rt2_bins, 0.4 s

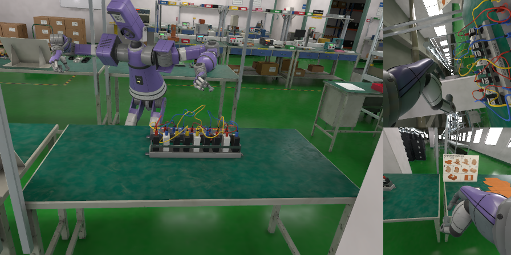R 417 -300 264, -1 49 -87, 100 -2 -1, 9, tips 18 30 106, 18 64 108, 7 43 74, -10 40 66. L 417 547 273, 55 76 -36, -84 51 -21, 29, tips 16 -16 107, 16 -77 107, 6 -44 74, -10 -40 66. Base. Camera 1839 769 692, -90 -19 -40, -23 97 7

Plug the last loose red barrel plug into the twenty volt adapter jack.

0 128 128 128 128 128 128 232 128 128 128 128 128 128 128 128 128 128 128 128 124 134 127 127 127 125 176 128 128 128 128 128 128 128 128 128 128 128 128 128 128 128
